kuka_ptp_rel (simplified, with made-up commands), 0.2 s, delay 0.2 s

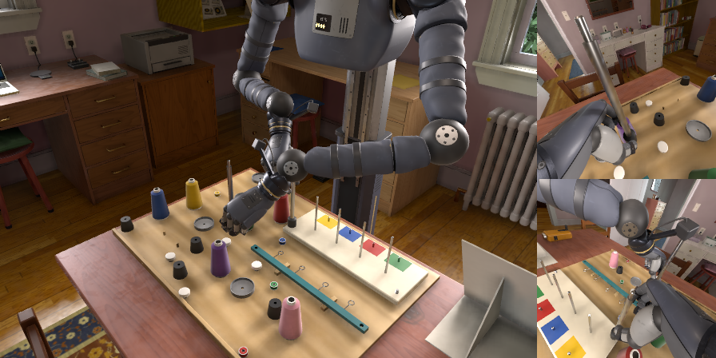R joints -2 26 -56 121 -5 -57 59, 313 28 168, -6 39 -92, 97 23 4, 22, tips 15 21 124, 15 73 125, 7 44 74, -10 40 66, -22 39 59. L joints 36 28 -72 89 23 -39 65, 504 -1 131, -8 -39 -92, -98 21 0, 9, tips 16 -30 124, 16 -64 125, 6 -45 62, -10 -43 56, -22 -42 51. Torso joints 873. Base. Camera 1048 582 746, -65 -56 -52, -65 76 -1

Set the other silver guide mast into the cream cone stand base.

R: PTP_REL {A1 0.01, A2 -0.05, A3 -0.02, A4 -0.14, A5 -0.03, A6 0.08, A7 0.00}
L: PTP_REL {A1 -5.87, A2 6.40, A3 3.47, A4 4.93, A5 -4.61, A6 0.84, A7 5.65}
L: GRIP(0.0)
